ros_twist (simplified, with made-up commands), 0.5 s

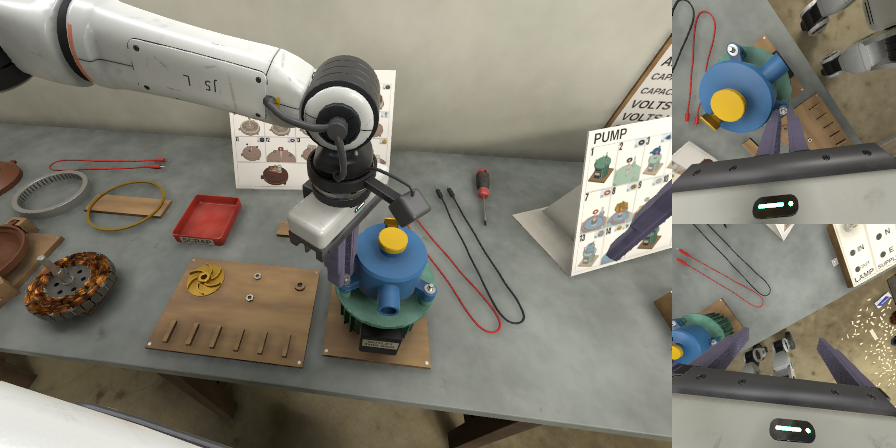R 380 -280 308, 0 0 -100, -50 -86 0, 128. L 387 78 181, 1 0 -100, -93 37 -1, 12. Base. Head 15 48. Camera 146 21 560, 65 17 -74, 26 -97 0

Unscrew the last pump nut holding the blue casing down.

right_twist: {linear: {x: 0.000, y: 0.000, z: 0.000}, angular: {x: 0.00, y: 0.00, z: 0.00}}
right_gripper: {position: 0.128}
left_twist: {linear: {x: -0.015, y: -0.003, z: 0.000}, angular: {x: 0.00, y: 0.01, z: 1.65}}
left_gripper: {position: 0.000}
cmd_vel: {linear: {x: 0.000, y: 0.000}, angular: {z: 0.000}}
head: {pan: 0.00, tilt: 0.00}
